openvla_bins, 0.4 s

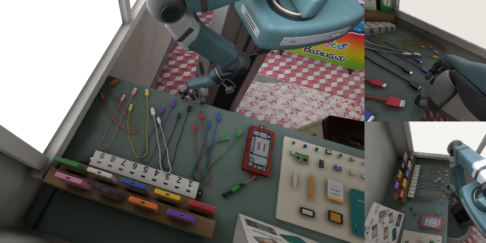R 35 -75 911, -23 72 66, -96 -27 -4, 13, tips 17 27 106, 17 67 107, 6 43 74. Base. Camera 1599, 7 -45 -89

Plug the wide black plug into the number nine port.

121 150 130 130 120 113 34 128 128 128 128 128 128 128 128 128 128 128 128
